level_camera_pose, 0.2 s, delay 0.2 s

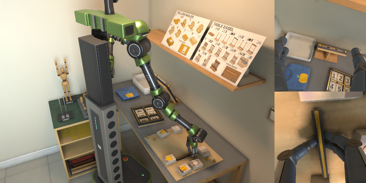R 351 1242 1222, 0 100 0, 38 0 -93, 11, tips 0 -14 144, 12 14 147, -12 15 146. L -52 687 2035, 74 55 38, 52 -11 -85, 126, tips 0 75 145, 12 -74 147, -12 -74 147. Base. Camera 1268, -2 50 87, 100 3 0
R588810556500600500538500407011t500500500i500500500m500500500 L487672759574555538552489415126t500500500i500500500m500500500 B500500500

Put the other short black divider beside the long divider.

R588808556500600500538500407000t500511496i500489496m500491496
